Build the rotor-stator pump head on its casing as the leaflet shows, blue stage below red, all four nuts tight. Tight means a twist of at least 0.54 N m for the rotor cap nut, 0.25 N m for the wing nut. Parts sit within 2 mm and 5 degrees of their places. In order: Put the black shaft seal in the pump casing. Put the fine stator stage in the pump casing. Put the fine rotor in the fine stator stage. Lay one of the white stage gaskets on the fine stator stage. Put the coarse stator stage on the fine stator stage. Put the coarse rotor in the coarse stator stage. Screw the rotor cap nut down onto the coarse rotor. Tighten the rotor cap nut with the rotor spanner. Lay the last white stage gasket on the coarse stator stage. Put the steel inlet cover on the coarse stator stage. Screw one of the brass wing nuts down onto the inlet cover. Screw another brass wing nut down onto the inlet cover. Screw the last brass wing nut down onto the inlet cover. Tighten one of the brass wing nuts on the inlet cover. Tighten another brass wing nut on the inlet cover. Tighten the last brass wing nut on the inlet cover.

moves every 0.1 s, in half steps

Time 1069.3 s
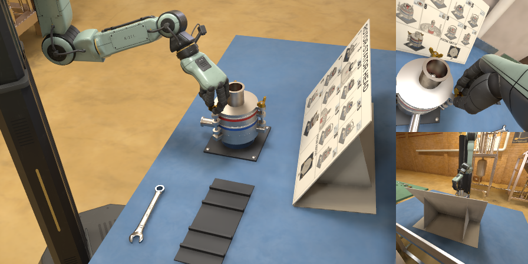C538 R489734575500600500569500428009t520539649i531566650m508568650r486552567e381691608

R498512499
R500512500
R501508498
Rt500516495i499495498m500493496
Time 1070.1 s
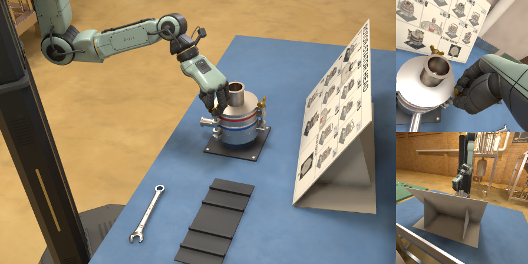C538 R488735575500600500569500427009t520539649i531566650m508567650r486552567e380691608

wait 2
Rt500514496m500493497
Rt500506499i499498500m500497499
R504500498t500500499i500501500m500501500
R505500499t500499500
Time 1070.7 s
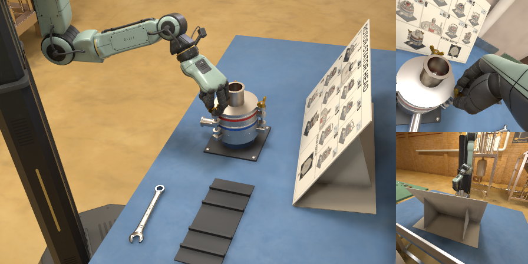C538 R489735575500600500569500427011t520537649i531566650m508568650r486552567e381691608

R508500498m500501500
R510500499t500501500i500502500m500501500
R513500498t501501499i500503500m500503500
R515500497t501499499i500507500m500507500r500499502
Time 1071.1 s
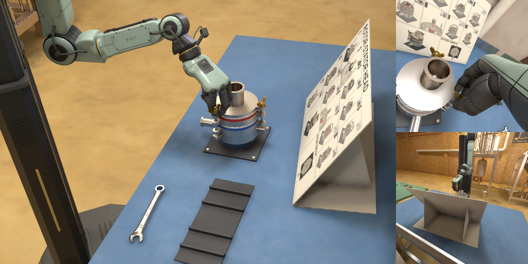C538 R490735575500600500569500427017t519533650i531568650m508569650r486552567e382691607

R517498498t501496498i500511500m500510500r500498506
R520496498t500494498i500513500m500512500r501497508
R525498494t500491498i500513500m500512500r501498508
R529500489502500501500t500489499i500510500m500510500r501499506
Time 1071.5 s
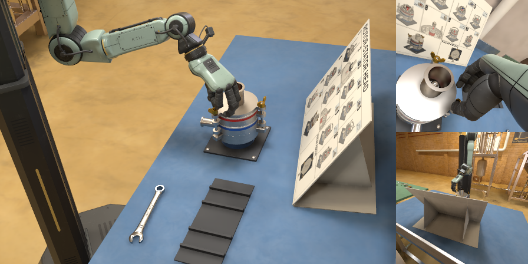C538 R495735574500600500569500427038t520526648i531582649m508583650r487549575e387691607

R527500481t500494500r500500504
R519500472t500499501
R506500466t500504501
R492500465t500507501
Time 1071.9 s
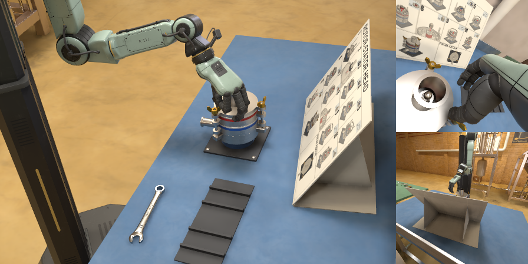C538 R499735569499600501569501427055t522515649i531588649m508589650r487548579e392691606

R479502469t497508500
R468502476t493508500
R459502490t489506499
R459502506t490502499
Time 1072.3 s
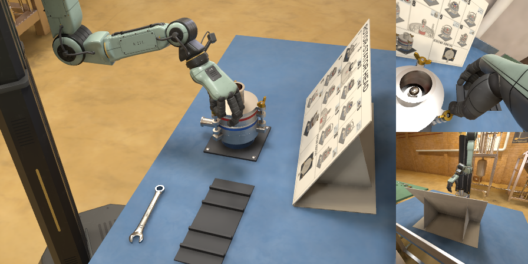C538 R494735565500600501568501427042t524527648i531588649m508589650r487549579e388691607

R466504519t490497500
R476504530t493494500
R490504536t496492501
R506502538t500491501
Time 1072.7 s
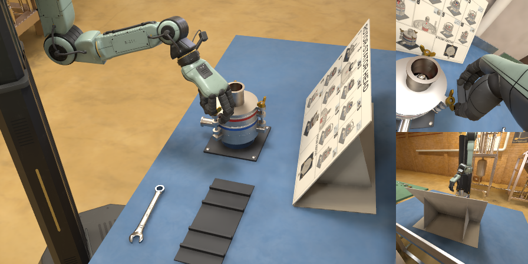C538 R489735570500600500569500427042t513527648i531588649m508589650r487549579e383691608

R520502530t502492501
R528500519t505494501
R535500507t506496500
R535500492t508499500
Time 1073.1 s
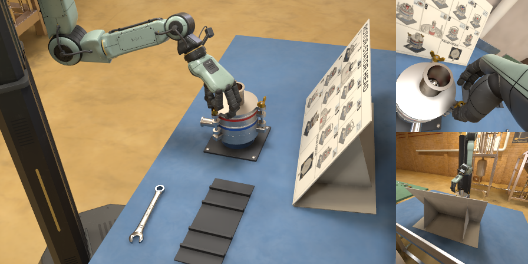C538 R495735574499600500569501428052t514517649i531588649m508589650r487549579e387691607

R528498479t507502500
R520500470t506505500
R506500466t504507500
R492500465t502509500
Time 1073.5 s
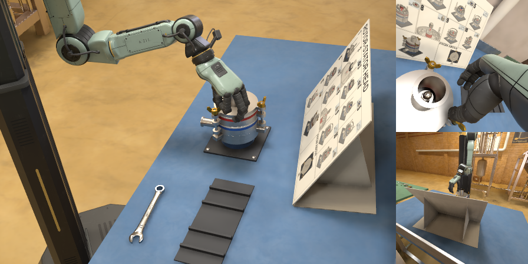C538 R499735569499600501569501428054t523515649i531588649m508589650r487549579e392691606

R478500471t499510500
R467500481t495509499
R462502494t493506499
R462502506t491501499
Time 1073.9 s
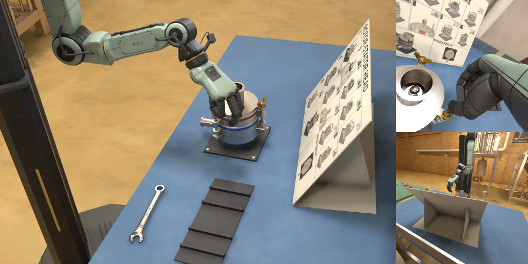C538 R494735565500600501569500427041t527528648i531588649m508589650r487549579e388691607

R466504519t490497500
R475504531t490492501
R489504535t493489502
R504504537t497488502
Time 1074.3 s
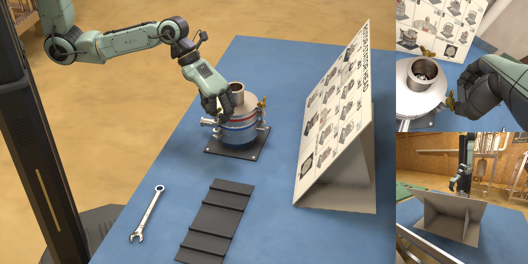C538 R489735570500600500569500427041t514528648i531588649m508589650r487549579e383691608

R520504530500500500500t501490501
R530502520t503493500
R535500507t505496500
R535500492t507499500
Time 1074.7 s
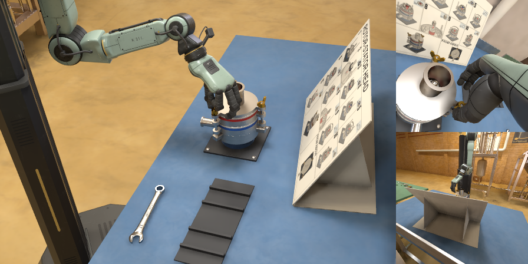C538 R495736574500600500569500427053t513516648i531588649m508589650r487549579e387691607

R528498479t507502501
R517500471t507505500
R504500465t505508500
R491500464t503510500
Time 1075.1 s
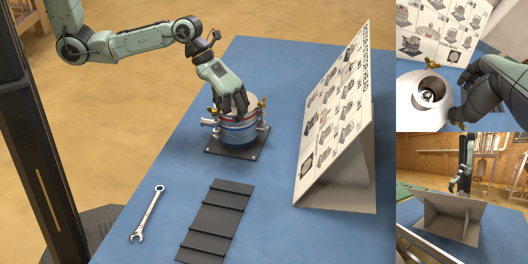C538 R499735569500600501569501427055t523515649i531588649m508589650r487549579e392691606

R478500471t499510500
R467502481t494509499
R462502494t492506499
R461502507t490502499
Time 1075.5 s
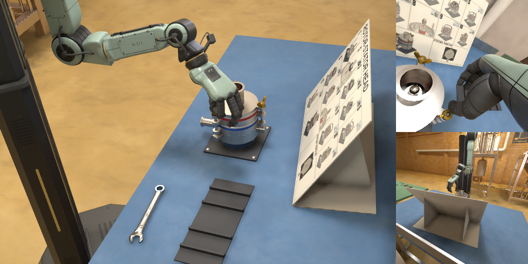C538 R494735565500600500568500427041t526528648i531588649m508589650r487549579e388691607

R466502522t490497500
R475504531t491492501
R490506536t494489501
R507504536t498488501
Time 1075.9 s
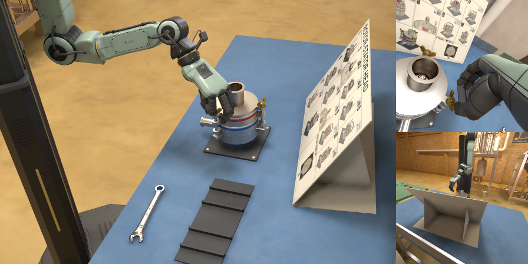C538 R489735570500600500568500427042t514528648i531588649m508589650r487549579e382691608

R520502530t501491501
R531502518t503493501
R535500504t505496501
R533500491t507499501
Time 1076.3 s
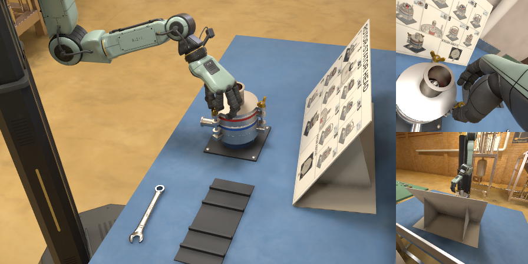C538 R495736574500600500569500427053t513516649i531588649m508589650r487549579e387691607

R527498478t507503500
R518500469t507505500
R504500465t505508500
R490500466t502509500
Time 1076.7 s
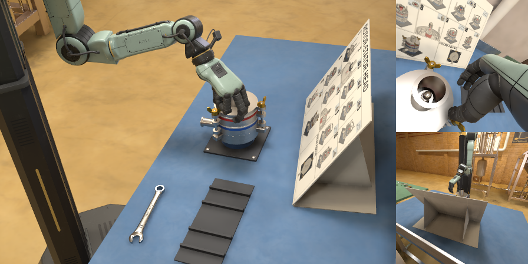C538 R499736569500600501569501427054t523515649i531588649m508589650r487549579e392691606

R477500472t499510499
R465500480t494509499
R461502496t492506499
R461502507t490501500
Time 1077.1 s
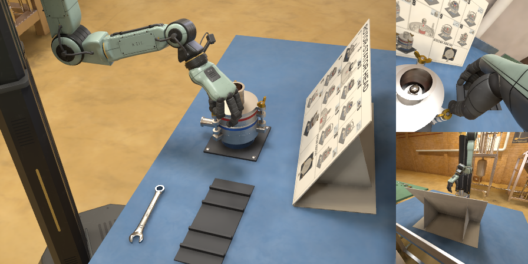C538 R494735565500600500568500427041t526528648i531588649m508589650r487549579e387691607

R467504520t490497500
R477504531t490492501
R492504537t493489501
R508504537t497488501
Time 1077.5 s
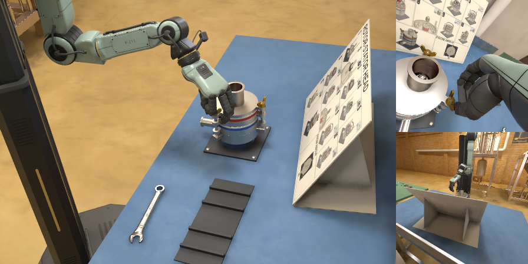C538 R489735570500600500568500427041t514528648i531588649m508589650r487549579e382691608

R522502529t501490501
R531500518t504493501
R535500504t506497500
R534500490t508500500
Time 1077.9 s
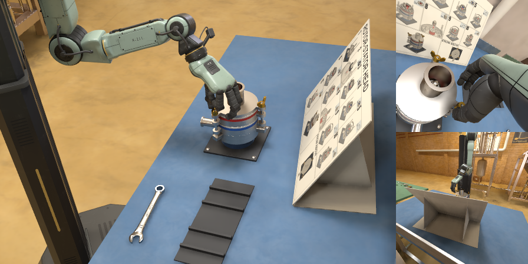C538 R495736574500600500569500427053t513516649i531588649m508589650r487549579e387691607

R526500476t508503500
R515500470t507506500
R501500466t504508500
R491500467t502510500
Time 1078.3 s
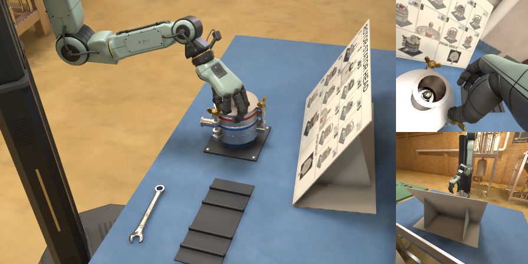C538 R499736569500600501569501427056t524513649i531588649m508589650r487549579e392691606

R491500476t498512500
Rt493514499
Rt492515499
Rt490515498
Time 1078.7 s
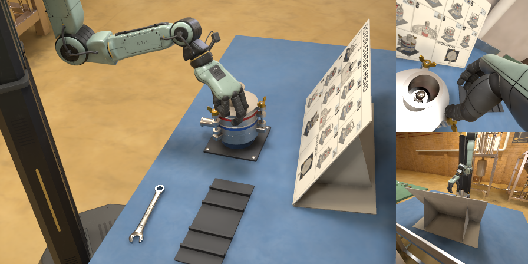C538 R498736567500600501568501427054t529515649i531588649m508589650r487549579e391691606

Rt489516498
R504500505t487517498
R511498520t485517498
R506498525t487514497
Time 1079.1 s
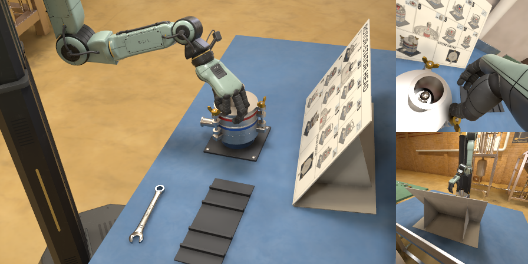C538 R499736569500600500568500427044t520525649i531588649m508589650r487549579e392691606

R497498521t491509498
R494486515t495503499
R494470506t498498500
R497456501t500495500
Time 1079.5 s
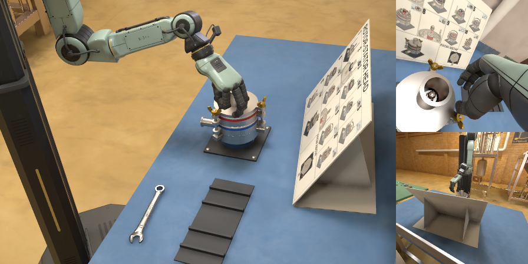C538 R499732573500600500568500427036t512533647i531588649m508589650r487549579e391691606

R500448500t504492501
R500454500t506493502
R500466500t506495501
R500480500
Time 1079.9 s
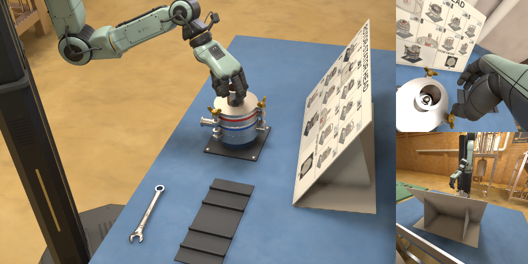C538 R499722573500600500569500427044t518525648i531588649m508589650r487549579e394691606

Rt502499500
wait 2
Rt500499501i500501501
Rt500493501i499509502m499492496
Rt500481502i495522502m498474479
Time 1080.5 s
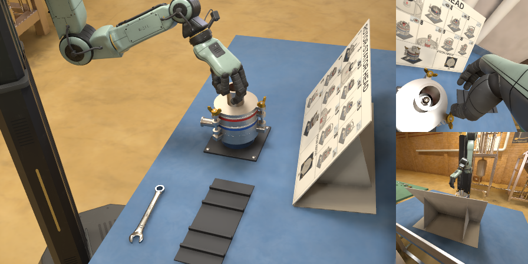C538 R499722573500600500569500427048t519522649i531591651m508587649r487549579e394691605

Rt500473501i494530500m499465455
Rt500472498i491525497m501476454
Rt500481497i493515496m501491465
Rm501498486
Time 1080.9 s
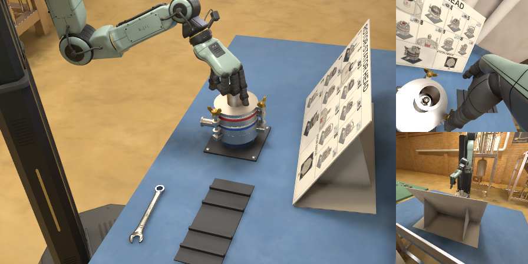C538 R499722573500600500569500427077t519491649i521620650m507554598r487549579e394691605

Rm500498492
Rm500499496
R497500501500494500500t500503501i500497501
R492502502499482497500t500506501i500493500
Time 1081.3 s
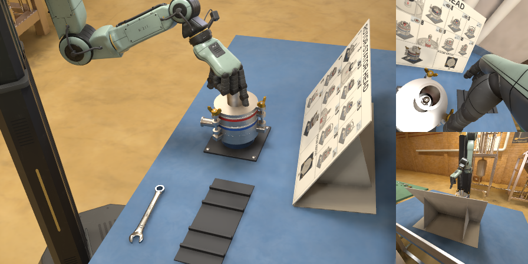C538 R499722573500600500570500429080t519488648i520621650m508552590r487549579e394691606

R486504504499472497500t500510501i500490500
R485506505499468497500t500511500i500490499
R485506505500466496500t500511500i500491500
R486506504500466496500t500510500i500490500
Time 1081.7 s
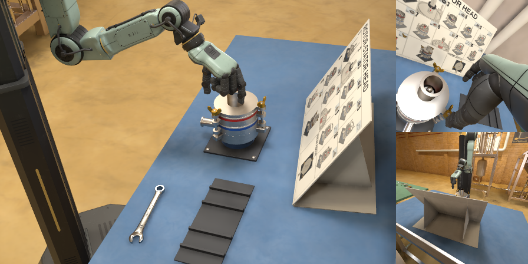C538 R496723574502600500585498447060t520501649i520608650m508552590r487549579e387691607

R486508504500468496500t500510500i500489500
R486506504500468496500t500511500i500489500
R486506504501466498500t500511500i500489500
R486508504501468498500t500510500i500489500
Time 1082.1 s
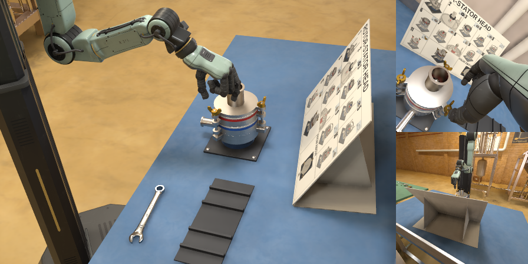C538 R493724575504600501596496471041t520513649i520595650m508552590r487549579e383691609

R486510504502468497500t500510500i500489500
R486510504502466497500t500510500i500489500
R487510502501466498500t500510500i501489500
R487510502501468498500t500510500i500495500
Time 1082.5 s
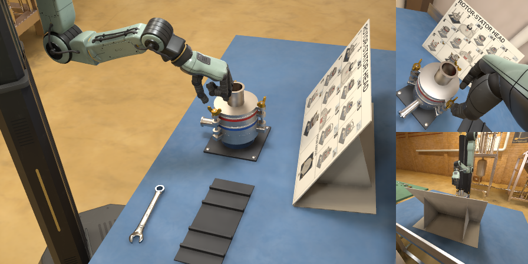C538 R490726575506600503600494497022t519526649i520582650m508552590r487549579e382691610

R490510501502468497500t500510500i500495500
R493512500504470498500t500501499m500500499
R497510501503476499500t501511497i502485496m500500497r500500498
R500506500500488500500t500501500i500498500m500501500r500500501
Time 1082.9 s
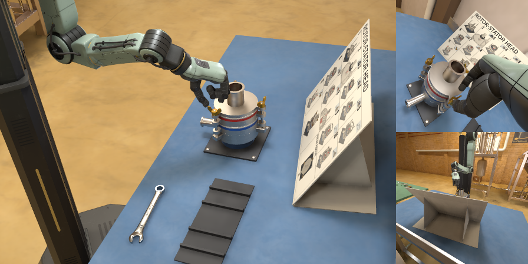C538 R488729576507600506598492519011t520533648i521574649m508552589r487549579e385691608

Rt500502501r500500501
Rt499497501m500500502
Rt501512497i502488497m500500498r500500498
Rt500501500i500501500m500499500r500499500
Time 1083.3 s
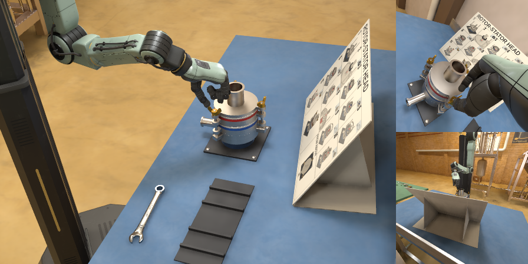C538 R488729576507600506598492520006t520537648i521573650m508552589r487549579e385691608

Rr500500501
R500506500500490500500m500500501r500500501
R500514500498478499500
R500520500498480499500
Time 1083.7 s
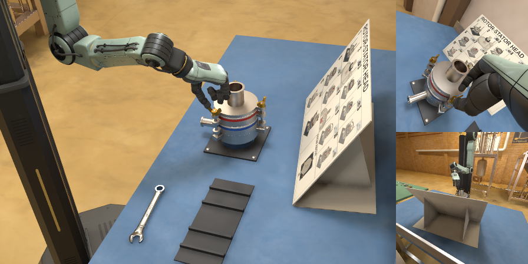C538 R488731576507600505596492528008t520536649i521575650m508552589r487548580e387691607

R500520500500488500500
R498522499500494500500
R498522499
R498514499
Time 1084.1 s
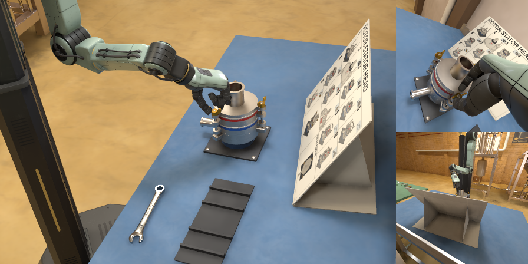C538 R488735576507600506594492534008t519536649i521576650m508552589r487548580e388691607

R500506500
hold
hold
R500498500502514501500
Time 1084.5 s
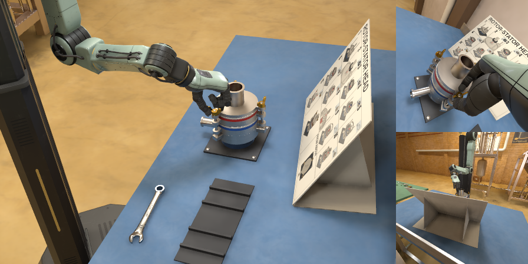C538 R488736576507600506594492533009t519536649i521576650m508552589r487548580e388691607

R500498500502530501500
R499500502502536501500
R499500502502536501500
R500500500502536501500
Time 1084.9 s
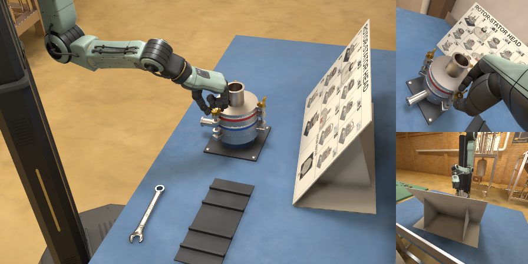C538 R488736575507600506599493509009t519536649i521576650m508552589r487548580e382691610

R500500500503536502500t501501500
R501500503503536502500
R501500503501536503500t503502500
R499500502501536503500
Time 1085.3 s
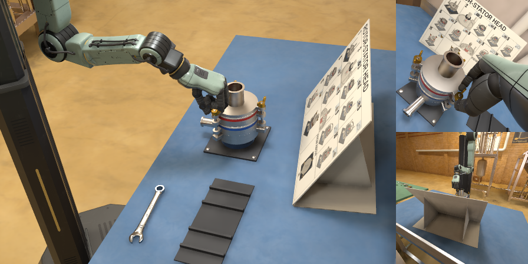C538 R488736576507600506598495481010t515535649i521576650m508552589r487548580e378691612

R499500502502536501500t506502500i499500500
R500500500502536501500t507502500
R500500500503538502500t508503500
R500500500503538502500i499499500
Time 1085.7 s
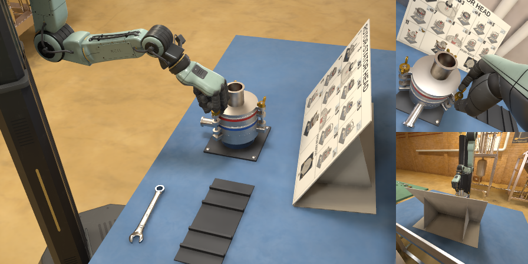C538 R488736576507600506589497455010t516535649i521576650m508552589r487548580e375690612

R500500500502536504500t509503500
R499500502502536504500t510503500
R501500503501534503500t510504500
R502500501502522501500
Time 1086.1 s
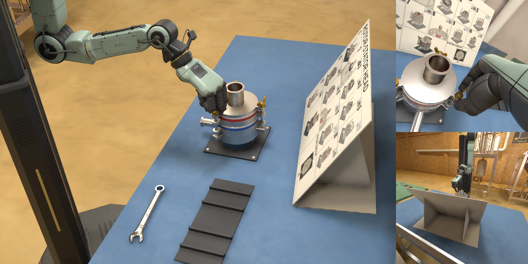C538 R488736575507600506574499433010t517535649i521576650m508552589r487548580e375691610

Rt510504499
Rt511504499
Rt511505499
R502500501500504500500t511505499i499498500
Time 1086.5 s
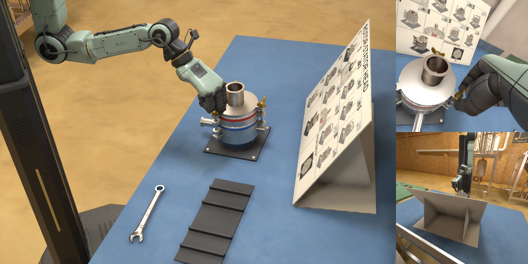C538 R488736575507600506572499431010t518535649i521576650m508552589r487548580e376691610

R502500501502514501500t511505499
R501500503503526502500
R501500503502530504500t512506499
R502500501502530504500i499498499
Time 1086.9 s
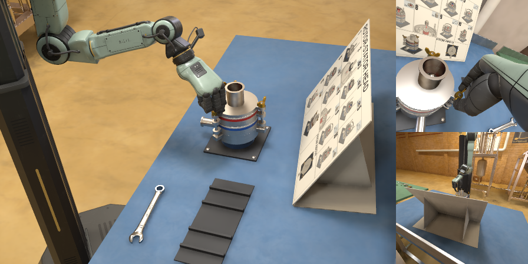C538 R488736575507600506561500421010t518536649i521576651m508552589r487548580e378691608

R502500501503532502500
R502500501502530501500t512506498
R502500501502518501500t512507498i499498499
R502500501502508501500i499498499
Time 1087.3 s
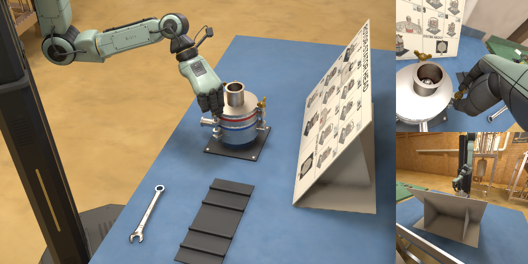C538 R488736575508600505545501411010t518535649i521576650m508552589r487548580e381691607

hold
hold
R502500501502514501500t512507498i499497499
R502500501503528502500t512508498
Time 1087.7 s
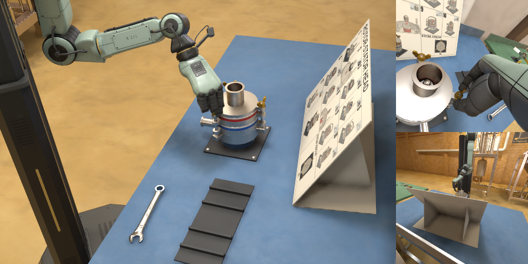C538 R488736575508600505541502409010t518535648i521576650m508552589r487548580e382691607

R502500501502532504500t513508498
R502498501502532504500t505506499i500496499
R502498501503532502500t503510498i501491498m500500497r500500497
R502500501503530502500t503516496i502486496m500500496r500500496
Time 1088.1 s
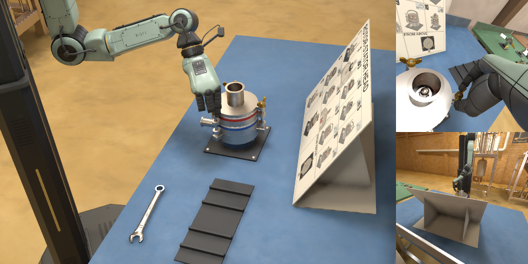C538 R488736575508600505520504402010t516535648i521576650m508553589r487548579e388691607

R499500502503520502500i502485496
Rt507514497i502487496m500500496r500500496
Rt508510498i501491497m500500496
Rt508507499i500494498m500500496r500500497
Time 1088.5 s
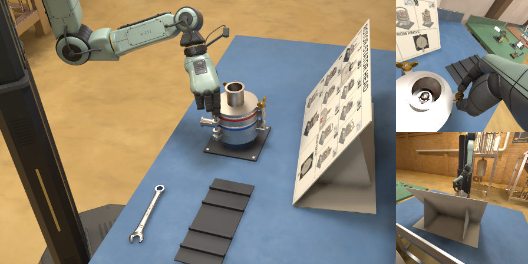C538 R488736576508600506512505401005t513539647i523573649m508553583r487548574e391691606

Rt507504500i499497499m500500496r500501497
R497498501502512501500t507502500i499498500m500500497
R498500499501524503500t507501500i499499500m500500499r500502499
R498500499501528503500i499499500m500500502r500500501
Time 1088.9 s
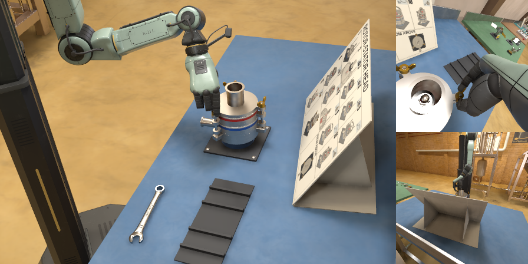C538 R488736575508600506504505400006t511538648i523574650m508553580r487550571e393691606

R497500501503526502500t508501501m500500504r500500503
R496500502503516502500i498501500m500500504r500499504
Rt510501501m500500504
R495500501499504502500r500499503
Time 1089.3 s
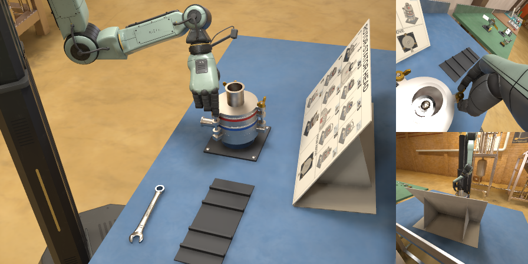C538 R489736575508599506493507400006t509538648i523574650m508553584r487549575e397691606

Rt510500501m500500502
Rm500500502r500500502
R497500501500500500500i498501500
hold
